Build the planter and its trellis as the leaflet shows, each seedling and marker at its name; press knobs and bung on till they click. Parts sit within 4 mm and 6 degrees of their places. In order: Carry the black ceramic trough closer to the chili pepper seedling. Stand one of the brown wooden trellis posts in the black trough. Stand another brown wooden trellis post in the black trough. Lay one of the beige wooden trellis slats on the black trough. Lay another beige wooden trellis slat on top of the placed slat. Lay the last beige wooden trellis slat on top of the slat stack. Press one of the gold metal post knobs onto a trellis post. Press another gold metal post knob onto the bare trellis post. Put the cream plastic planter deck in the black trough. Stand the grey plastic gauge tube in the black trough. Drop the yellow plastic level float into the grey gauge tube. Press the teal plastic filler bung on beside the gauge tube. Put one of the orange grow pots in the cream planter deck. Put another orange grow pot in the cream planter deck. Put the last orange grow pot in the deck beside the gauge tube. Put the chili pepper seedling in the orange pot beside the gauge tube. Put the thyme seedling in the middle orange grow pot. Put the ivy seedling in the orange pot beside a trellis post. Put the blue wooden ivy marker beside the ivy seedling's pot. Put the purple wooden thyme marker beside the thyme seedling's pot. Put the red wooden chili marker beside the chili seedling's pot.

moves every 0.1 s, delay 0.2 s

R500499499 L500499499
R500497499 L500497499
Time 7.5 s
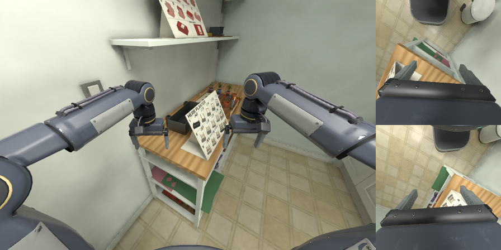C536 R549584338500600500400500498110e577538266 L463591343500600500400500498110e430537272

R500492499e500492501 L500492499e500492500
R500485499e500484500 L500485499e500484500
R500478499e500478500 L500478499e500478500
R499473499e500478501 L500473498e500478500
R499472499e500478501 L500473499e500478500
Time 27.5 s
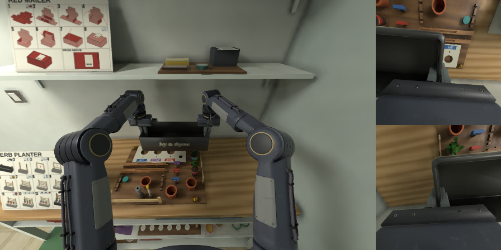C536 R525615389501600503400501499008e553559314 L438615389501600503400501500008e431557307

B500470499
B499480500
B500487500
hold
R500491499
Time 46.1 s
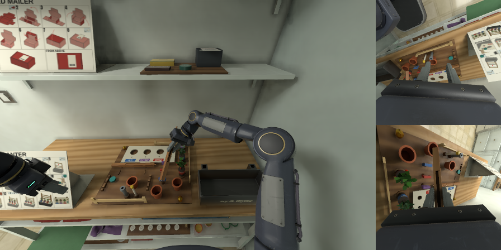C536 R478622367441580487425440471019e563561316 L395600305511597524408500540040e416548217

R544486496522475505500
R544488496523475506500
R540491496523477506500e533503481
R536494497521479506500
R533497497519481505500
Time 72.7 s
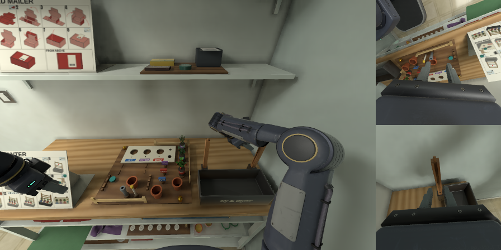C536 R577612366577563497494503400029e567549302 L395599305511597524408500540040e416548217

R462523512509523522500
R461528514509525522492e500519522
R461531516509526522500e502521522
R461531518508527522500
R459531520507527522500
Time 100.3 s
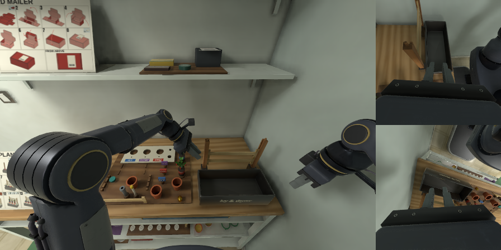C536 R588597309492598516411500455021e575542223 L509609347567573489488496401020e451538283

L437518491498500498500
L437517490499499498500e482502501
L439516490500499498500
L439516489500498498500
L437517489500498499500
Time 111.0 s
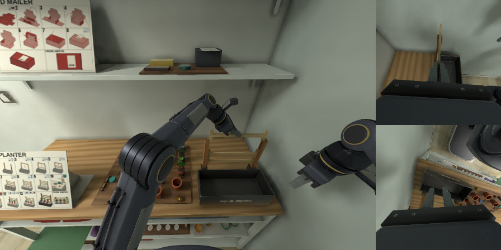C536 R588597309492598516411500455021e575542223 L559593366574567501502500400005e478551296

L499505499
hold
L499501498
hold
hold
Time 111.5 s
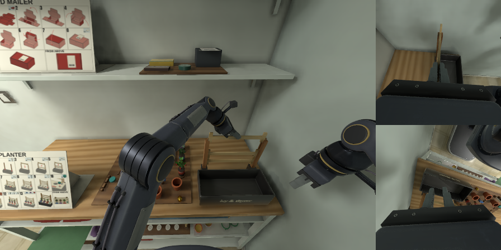C536 R588597309492598516411500455021e575542223 L559596366574567501502500400005e478551296

L499508499e504501499
L499517499
L499523499
L498522498
L498519498501500500500
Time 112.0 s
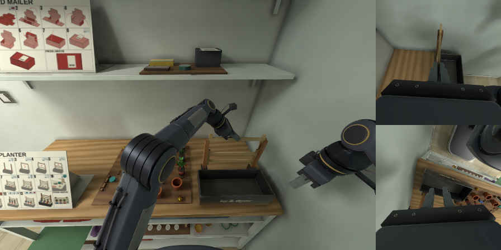C536 R588597309492598516411500455021e575542223 L560599366574567501502500400005e479552296

L498512499
L499508499
L499506499
L499503499
hold
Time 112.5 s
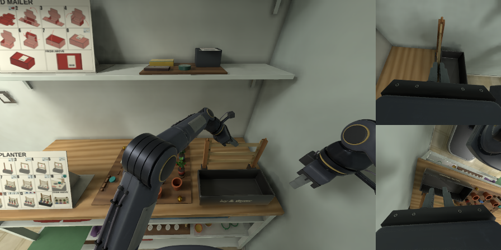C536 R588597309492598516411500455021e575542223 L559608366574567502502500400005e479552297

hold
L499499499500500500500
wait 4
L499499499500500500512
hold
hold
hold
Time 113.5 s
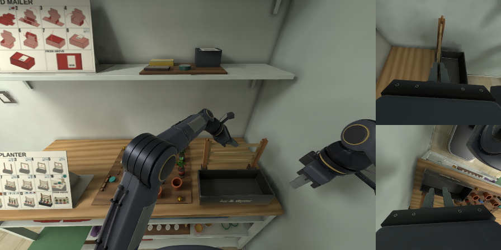C536 R588597309492598516411500455021e575542223 L559609366575566502502500400005e479553297

hold
hold
L495496498
L486489498
L477483496502502501500
L470480493504505502500
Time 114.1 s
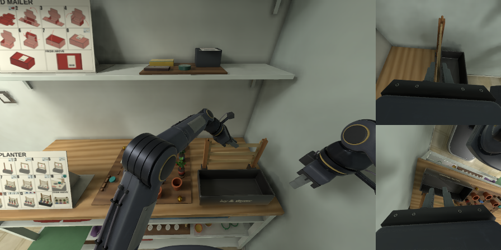C536 R588597309492598516411500455021e575542223 L559608366575566501502500400017e479552297

R494502500 L464481487506509503500
R486508503498501500500 L454482480509514505500
R474514508496502500500 L445484475512518506500
R462521512494503500500 L440486473513520507500
R453526514494504500500 L437489473514521508500
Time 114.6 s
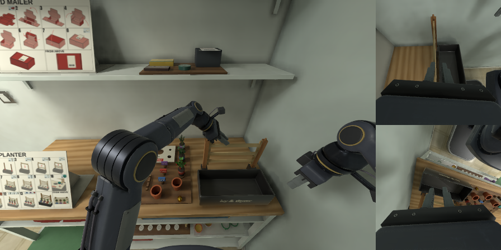C536 R585598310492599515410499456021e575542224 L543600361572569499490509401017e468545292

R448529515494505500500 L435492473514521508500
R446530514494505500500 L433495473513521508500e467488473
R445531513494505500500 L433499474512521508500
R446530513495505500520 L435501475512521509500
R445531512496506500500 L433502475513521509500
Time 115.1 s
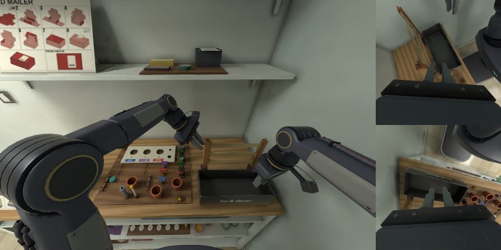C536 R562612317493600504407495463021e578539238 L512595347561579493454528416017e450537278

R445530511497506500500 L434502476513520508500
R443531510498507499500 L432502476513521508500
R445530509499507499500 L434501477512520509500
R444531509500507499500 L433501477512521509500
R445532509500507499500 L433501477512521509500
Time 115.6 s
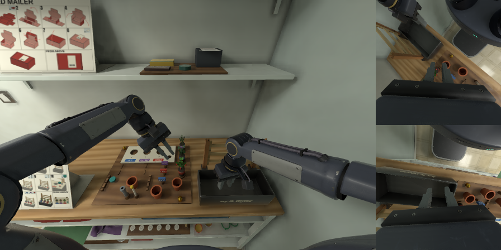C536 R535628323495600497404494473040e578538265 L479596335546588493424536445017e432535263

R446534508501508499500 L433502477512520509500
R448535508501508499500 L434502477512520509500
R453534507502508499500 L436502477512520509500e472516464
R458533506502507499500 L435503476513520510500e471520462
R466529505502506499500 L435503476513520510500e472523461
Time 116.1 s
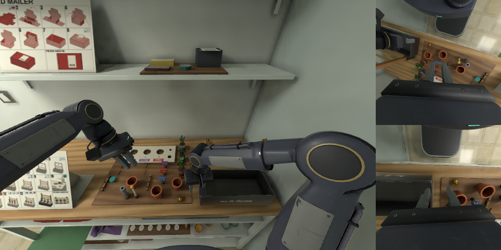C536 R507646327498600497401497486041e562543292 L445597323531595500406531483017e417539246

R475522504502505499500 L437502477512519510500e476524463
R483516503502504499500 L439502477512518510500
R491509501 L445502479511516509500
R497504500 L453501482510514508500
L466500487508511507500
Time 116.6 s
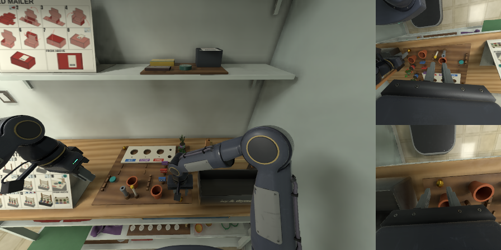C536 R490659329500600499400500496041e544549304 L412598311518598514403514522017e404551226

L476500490505507505500e491515487
L485499494503504503500
L494499497502502502500
hold
hold
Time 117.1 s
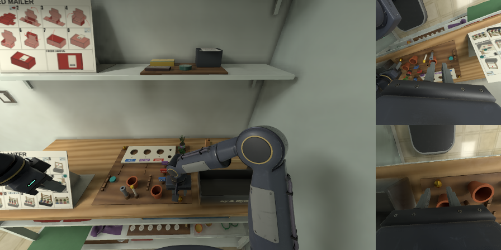C536 R489661329500600500400500497041e543550305 L395599305511597523408501540017e398561216

L501499499
hold
hold
R502499499 L503499499
hold
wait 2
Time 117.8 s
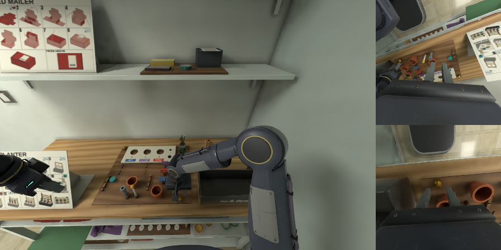C536 R489661329500600500400500497041e543550305 L395599305510597524408500540017e398561215

hold
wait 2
R501510499500501500500
R501521498
R500528498
R501527498
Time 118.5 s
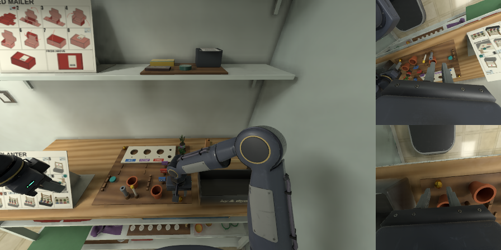C536 R490663329500600500400500498041e542550306 L395599305510597524408500540017e398561215

R501521498
R501514499
R501507499
hold
hold
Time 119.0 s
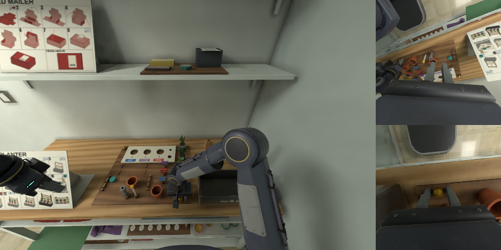C536 R490675329500600500400500498041e537555310 L395599305510597524408500540017e398561215

hold
R501499500500500500460
hold
hold
hold
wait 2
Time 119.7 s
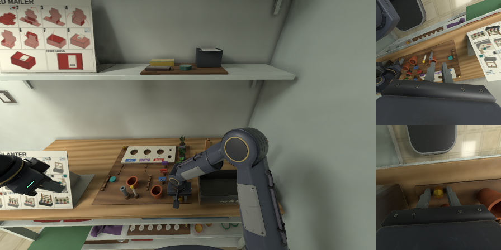C536 R490675329500600500400500498041e536556310 L395599305510597524408500540017e398561215

hold
hold
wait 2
R501494499
R501483499
R506471501
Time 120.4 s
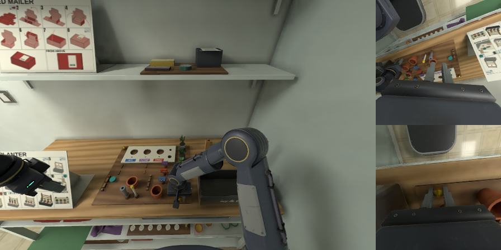C536 R490675329500600500400500498024e536556310 L395599305510597524408500540017e398561215

R516462504500500499500
R528457508
R536453511499500498500
R541454512
R544454514499500498500
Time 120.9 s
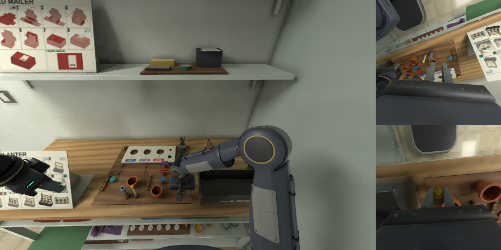C536 R495660331501600500400501498024e547549304 L395599305511597524408500540017e398561215

R546457515
R548458516
R549462516499501499500
R551464517
R551465518
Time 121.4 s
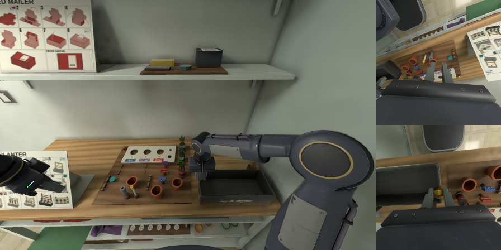C536 R517637339503600499400503497024e565542290 L395599305511597524408500540017e398561215

R551465518
R551464518 L501499499
R550464518
R551463517
R551464516501500500500
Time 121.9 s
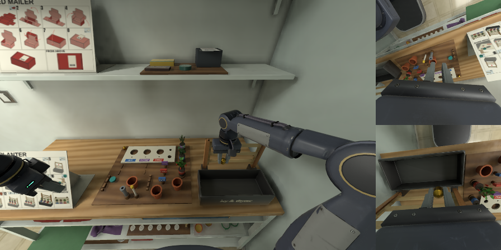C536 R543618349503600498400503498024e574540281 L395599305510597524408500540017e398561215

R551466516
R553469517501500500500
R552476516501500501500
R549483514
R544489512501500501500
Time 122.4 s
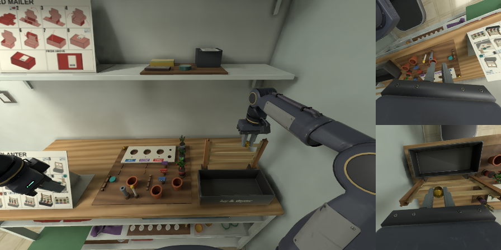C536 R569600358503600499400503498024e577542281 L395599305510597524408500540017e398561215

R539494511
R532498509501500501500
R522499506
R513499503
R506499501500500500500
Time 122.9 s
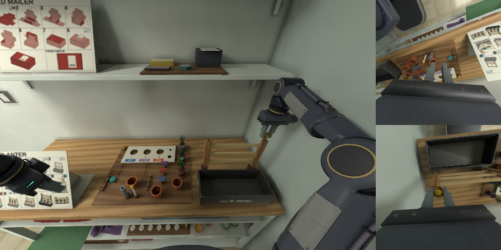C536 R591595365500600500400500498024e581546288 L395599305510597524408500540017e398561215

hold
hold
hold
hold
hold
R499499498
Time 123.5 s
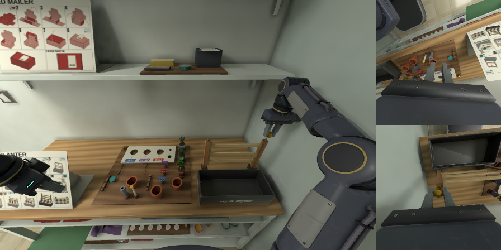C536 R594595366500600500400500498024e581547290 L395599305510597524408500540017e398561215

hold
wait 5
R500501499
R499503499
R499504499
R499505498
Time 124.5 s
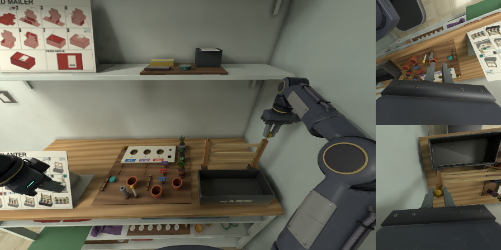C536 R594595366500600500400500498024e581547290 L395599305510597524408500540017e398561215

R499505498
R499505498
R499505499
R500505499
R501505499
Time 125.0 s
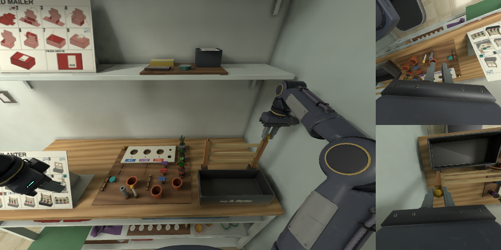C536 R593598366500600500400500498024e581547289 L395599305510597524408500540017e398561215

R501506499
R500504499
hold
hold
hold
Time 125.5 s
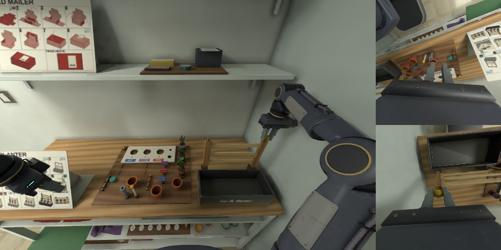C536 R593600366500600500400500498024e582547289 L395599305510597524408500540017e398561215

R500500499
R500499499
R500499499
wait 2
R500500499
R500502499
R500504499
R501506499
R501508499
R501510499
R501512499
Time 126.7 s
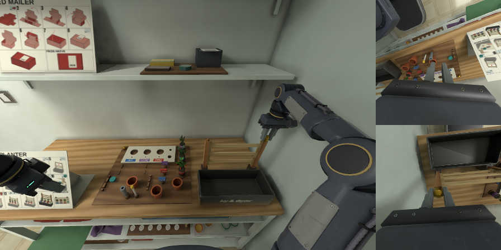C536 R593600366500600501400500498024e582546289 L395599305510597524408500540017e398561216

R501513499
R501514499
R501515499
R501515499
R501515499
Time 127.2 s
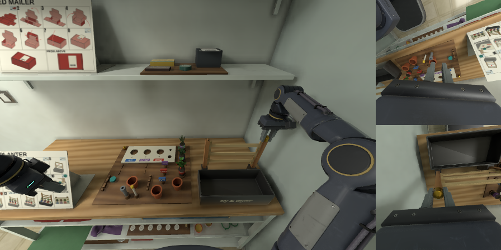C536 R593602367500600501400500498024e582546289 L395599305510597524408500540017e398561216

R501500500500500500500
R501500500499500500500
hold
hold
hold
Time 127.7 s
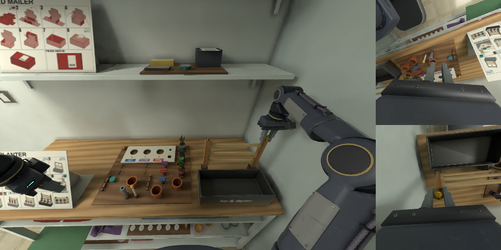C536 R593602366500600501400500498024e582546288 L395599305510597524408500540017e398561215

hold
R501500499500500500518
R501500498
hold
hold
R500500499499500500500
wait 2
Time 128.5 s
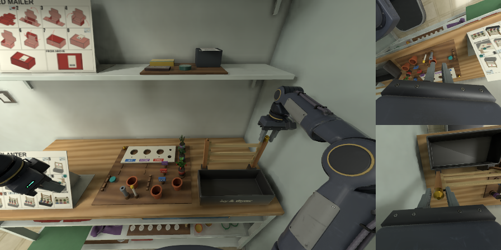C536 R593602366500600501400500498041e582546288 L395599305510597524408500540017e398561215

R500492499 L500503507499496502500
R500481499 L501507519498490504500
R501474498501499500500 L501512535497483507500
R500475496 L501516548496476509500
R500479488502496500500 L501520555497473510500
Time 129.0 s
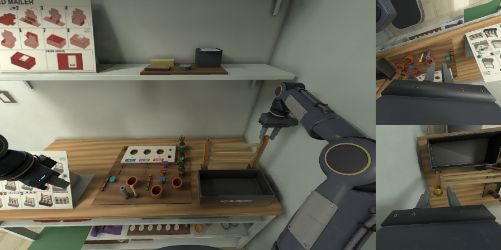C536 R593598366500600500400500498042e581546289 L395601310505597523405497532017e399558219

R499486479503493501500 L500522555499474509500
R498491463503491501500 L498524555501474508524
R496498449504489501500 L496526557502474508500
R495504440504487501500 L495529558504475507500
R494507434504486502500 L494532560505477505500
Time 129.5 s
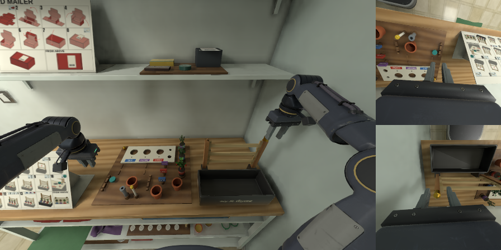C536 R592590355499600504401499487042e581542278 L394613338481597514402483486017e421537252

R494508435504487502500 L493534558506479504500
R494509437504488501500 L492535558507479503500e526531572
R494510443504489501500 L492535558508480503500
R495509452503490501500 L493536558509481502500
R496506464502493501500 L493537557510483502500
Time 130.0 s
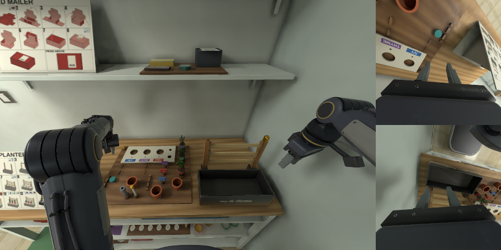C536 R589594323495599512407499464042e577537242 L390630369468594511418478448041e442544294

R497504475502495500500 L492538557511483501500
R498502485501497500500 L491537555512484501500
L492538554513485501500
L493534549513487501500
L494529540511489501500
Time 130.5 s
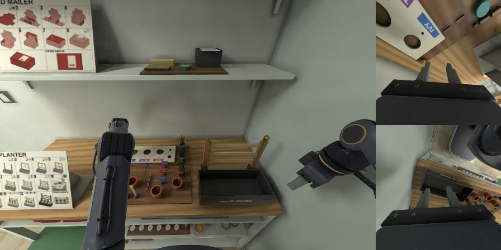C536 R588597309493599515411500455042e571541224 L386649398460590516438487422041e444568321

R500499498 L495521530509492501500
L497514521507495500500
L499507512505497500500
L499503505
hold
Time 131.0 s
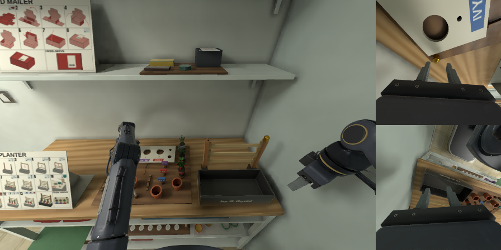C536 R588597309493599515411500455042e571541224 L383661415456587523452499413041e440591331

hold
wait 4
L499499499
hold
hold
hold
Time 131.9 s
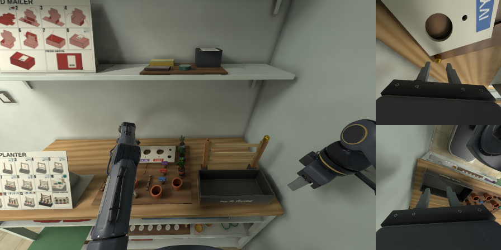C536 R588597309493599515411500455042e571541224 L383662415456587524452500412041e440593332

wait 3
L495508502
L490517506
L487523507
L488521507501500500500
L491517505
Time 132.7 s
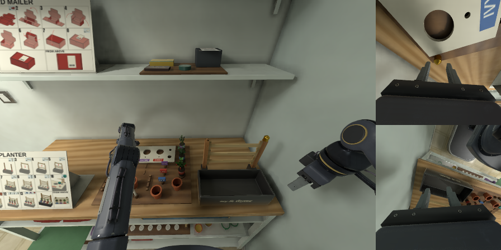C536 R588597309492599515411500455042e571541224 L380666417456587524452499412041e435601333

L493512503
L497506500
hold
hold
L500498499
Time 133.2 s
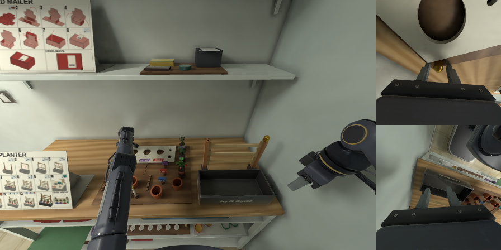C536 R588597309493599515411500455042e572541224 L377674419456587524452500412041e431609333

hold
hold
L500500499500500500460
hold
hold
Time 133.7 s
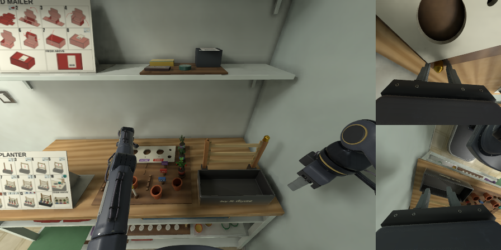C536 R588597309493599515411500455042e571541224 L377673419456586524452500412041e431608334

hold
hold
hold
L500497499
L500488498
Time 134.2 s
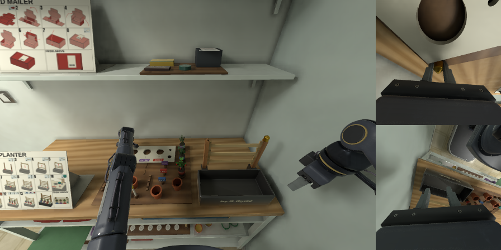C536 R588597309493599515411500455042e571541224 L377674419456587524452500412023e431609334

L502477498
L511469496499500500500
L522467493498501500500
L535463490496502500500
L544460487495502500500
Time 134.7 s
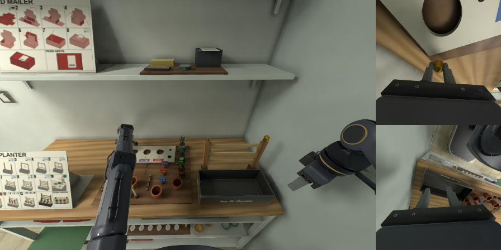C536 R588597309493599515411500455042e572541224 L378666419456587524452500412023e433603333

L550460486495502500500
L551462485496502500500
L553464484496503499500e536469485
L553466484496503499500
L555468483496503499500
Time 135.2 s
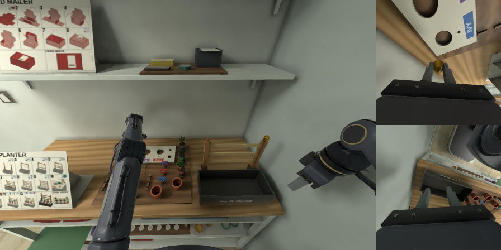C536 R588597309493599515411500455042e571541224 L400647414457588520448494415023e450582328

L556470482497504499500
L555471482498504500500
L555472481499504500500
L556472480499505499500
L554472479499505499500
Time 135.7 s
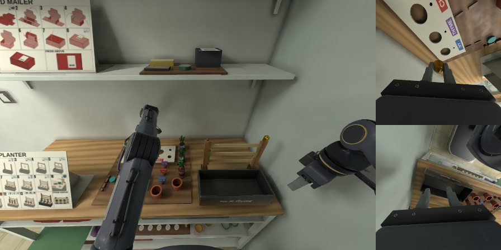C536 R588597309493599515411500455042e571541224 L428631406459590518443491419023e466568319

L554473479500506499500
L554472478500506500500
L553472478501506500500
L553472477502506499500
L552472477502507499500e519490472
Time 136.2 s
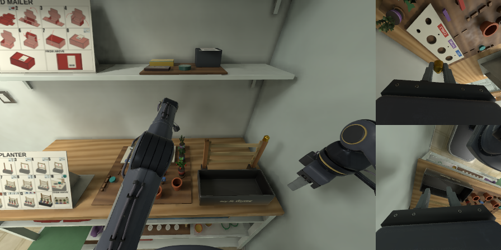C536 R588597309493599515411500455042e571541224 L457617396462590522435491425023e478558305

L552473476502507500500
L554475475503507500500
L553478474503507499500
L553480472503508499500
L552483472504508499500
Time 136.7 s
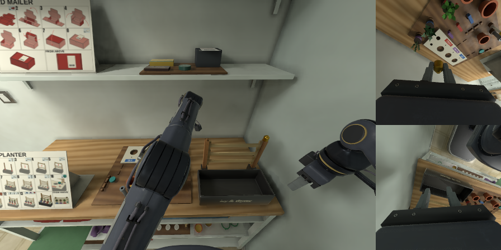C536 R588597309492599515411500455042e571541224 L485603384465589530426494433023e488553290

L547486474503507499500
L539490477502506500500
L533493480502505500500
L529495482502505499500
L522496485502504499500
